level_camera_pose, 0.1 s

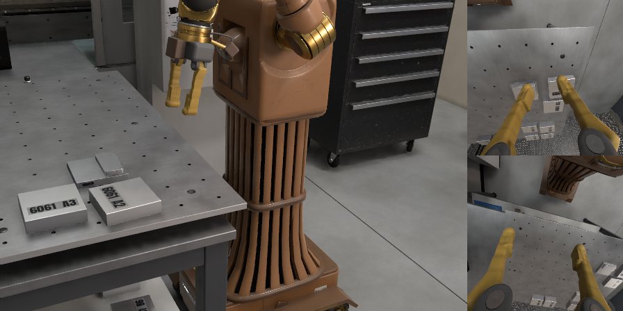R -248 219 1548, 0 100 0, 44 0 -90, 100. L -89 355 978, -16 97 -16, 63 -2 -77, 42. Camera 511, 1 43 90, 100 -3 0
R438555637500600500544500410100 L478589495484597484563498423042

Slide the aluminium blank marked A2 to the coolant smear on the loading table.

L468596481478595476569498428042
